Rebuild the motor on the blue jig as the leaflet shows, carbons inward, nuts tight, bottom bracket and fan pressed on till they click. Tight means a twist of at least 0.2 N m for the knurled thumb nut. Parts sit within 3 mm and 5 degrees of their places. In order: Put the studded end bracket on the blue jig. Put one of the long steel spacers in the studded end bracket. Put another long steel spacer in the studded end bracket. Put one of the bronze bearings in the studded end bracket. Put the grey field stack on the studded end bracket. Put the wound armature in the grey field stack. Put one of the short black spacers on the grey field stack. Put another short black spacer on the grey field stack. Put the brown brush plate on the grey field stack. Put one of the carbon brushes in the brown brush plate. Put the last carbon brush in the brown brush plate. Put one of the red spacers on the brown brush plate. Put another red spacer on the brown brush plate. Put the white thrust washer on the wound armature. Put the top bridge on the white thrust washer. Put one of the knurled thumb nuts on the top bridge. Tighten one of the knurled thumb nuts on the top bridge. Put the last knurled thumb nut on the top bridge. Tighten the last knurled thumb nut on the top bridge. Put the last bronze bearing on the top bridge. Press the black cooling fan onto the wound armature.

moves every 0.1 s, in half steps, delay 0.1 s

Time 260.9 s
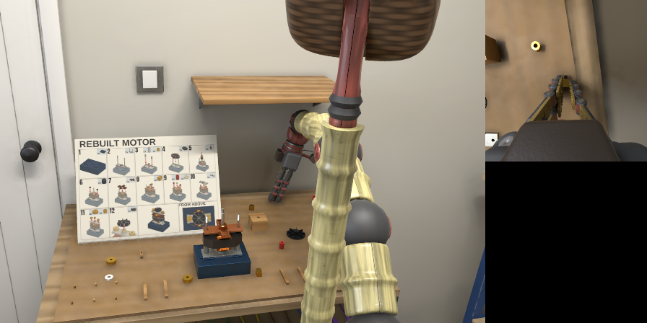C523 R544678609472596504493494600012e568593502

R485482444517522508500
R481480431512528497500
R479474417507534490500
R476458398502538491500
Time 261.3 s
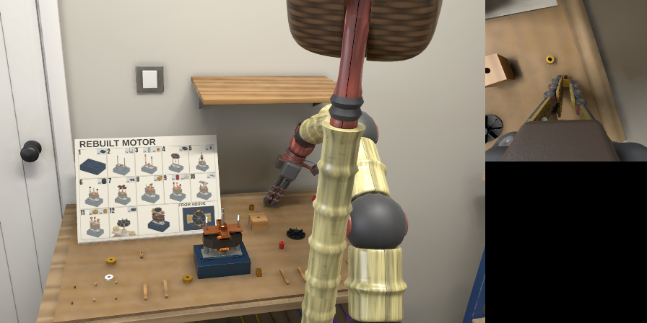C523 R539675595470592525515479597012e567570477

R478444386495544496500
R477444380490548500500
R474448381488550503500
R470454380488550503500
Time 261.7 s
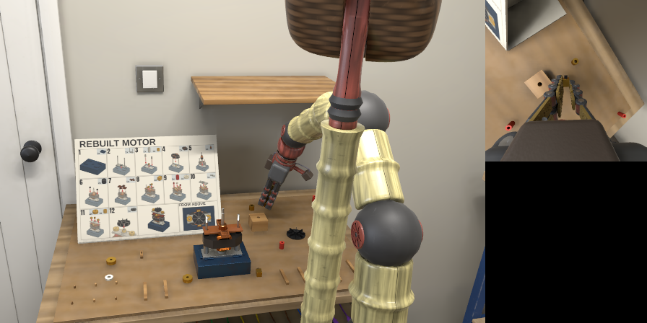C523 R534666574480593531541480589012e565559458

R468454379489550504500
R472452377491552508500
R478448376493552510500
R485444376493550510500
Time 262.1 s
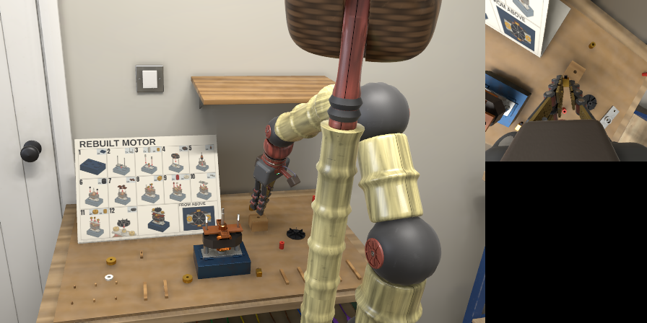C523 R526655545488594532576488564012e567549428

R486442378493548510500
R486440382488544509500
R482442390485538506500
R472454407479528502500
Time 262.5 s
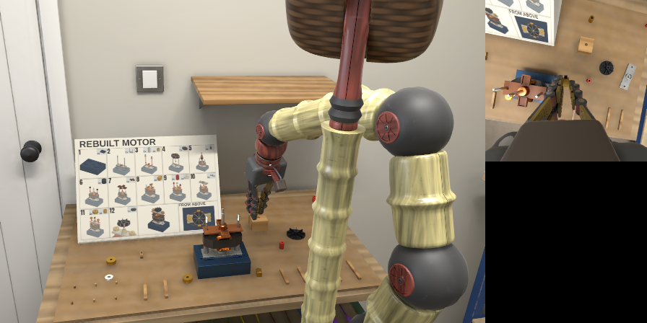C523 R522645522492594532592495538012e574547411

R458470426474518498500
R438492449469510495500
R428504466465506494500
R435508487468504493500
